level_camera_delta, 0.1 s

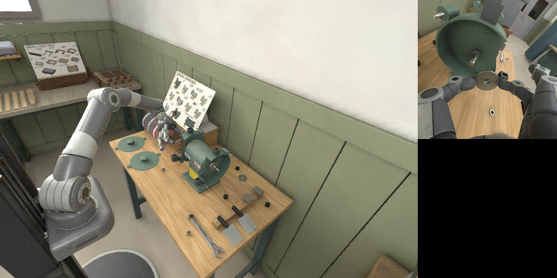R -136 710 939, 54 41 -73, -65 -35 -67, 43, tips 0 -35 158, 30 95 176, 0 31 160, -30 94 176. Base. Camera 882, 3 58 81, 100 -5 0

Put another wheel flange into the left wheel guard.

R524498515495504483485t500506498i500500500m500491497r500500500 B500500500
